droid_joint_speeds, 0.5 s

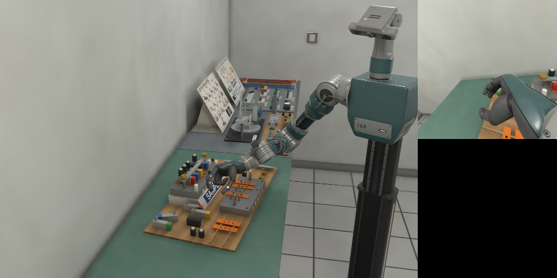R joints -11 37 2 121 -9 -55 110, 528 -342 198, 77 22 -60, 37 -92 14, 31, tips 14 24 124, 24 70 125, 6 70 125, -10 41 66, -22 39 59. Torso joints 843. Base. Camera 1581 572 959, -69 -62 -38, -67 74 -1

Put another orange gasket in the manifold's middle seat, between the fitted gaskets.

[0.37, -0.19, -0.09, -0.06, 0.02, -0.99, -0.79, 0.68, 0.000, 0.000, 0.000, 0.000, 0.000, 0.000, 0.000, 0.000, 0.000, 0.000, 0.000, 0.000, 0.000, 0.000, 0.000, 0.001, 0.000, 0.000, 0.000]
